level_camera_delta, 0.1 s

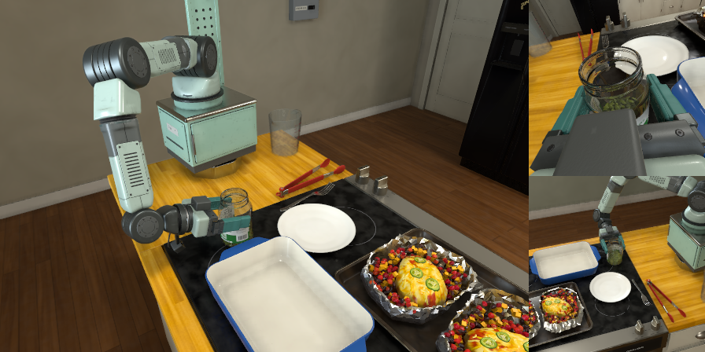R -83 524 704, 82 26 52, 53 0 -85, 84. Camera 611, -1 52 86, 100 2 0

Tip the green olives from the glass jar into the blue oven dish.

R500473499500500500490
